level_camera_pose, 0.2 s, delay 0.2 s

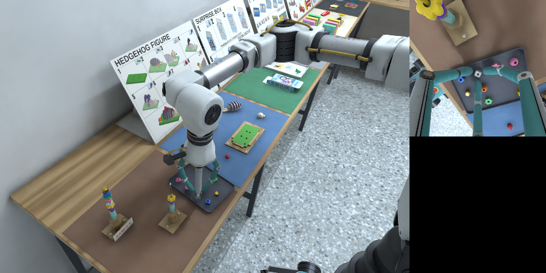R 3 645 484, 0 100 0, 0 0 100, 23, tips 0 -18 199, 16 9 200, -15 9 200. Camera 671, 2 67 74, 100 -4 0
R501661371500600500500500600023t500500500i500500500m500500500

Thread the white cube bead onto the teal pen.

R501664371499600500500500600023
